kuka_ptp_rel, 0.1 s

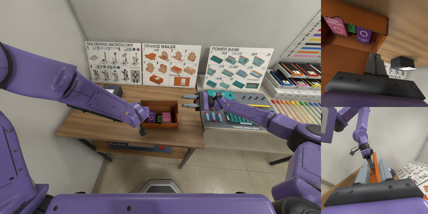R joints 79 55 76 87 42 -86 55, 498 -119 1014, -14 96 22, 87 1 50, 31. L joints 149 2 29 128 -106 -39 145, 492 103 937, 64 3 -77, -8 100 -3, 6. Torso joints 728. Base. Head 0 52. Camera 125 0 1437, 62 0 -78, 0 -100 0

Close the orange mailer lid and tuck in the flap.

R: PTP_REL {A1 0.41, A2 -0.92, A3 0.07, A4 2.18, A5 -0.84, A6 4.25, A7 -2.79}
L: PTP_REL {A1 0.00, A2 0.04, A3 -0.02, A4 0.03, A5 -0.05, A6 -0.01, A7 0.03}
L: GRIP(0.0)
